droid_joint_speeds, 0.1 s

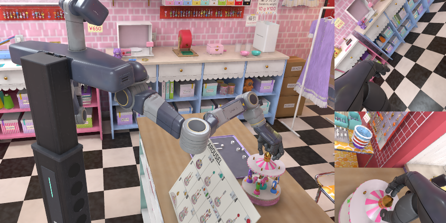R joints 96 79 -83 80 42 -83 72, 340 -684 201, 0 0 -100, 2 -100 0, 35, tips 16 21 125, 24 72 126, 6 72 125, -10 40 66, -22 39 60. L joints 21 27 11 122 1 -112 -9, 411 368 218, 0 0 -100, -92 -39 1, 96, tips 15 12 123, 21 -106 124, 4 -106 125, -13 -107 122, -28 -104 102. Torso joints 617. Base. Camera -703 -842 858, 77 47 -44, 53 -85 3

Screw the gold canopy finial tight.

[0.00, 0.00, 0.00, 0.00, 0.00, 0.00, 0.00, 0.70, -0.008, 0.051, 0.000, 0.000, -0.061, 0.000, 0.000, -0.041, 0.000, 0.000, 0.000, 0.000, 0.000, 0.000, 0.000, 0.00, 0.00, 0.00, 0.00, 0.00, 0.00, 0.00, 0.00, 0.000, 0.000, 0.000, 0.000, 0.000, 0.000, 0.000, 0.000, 0.000, 0.000, 0.000, 0.000, 0.000, 0.000, 0.000, 0.000, 0.000, 0.000, 0.00]
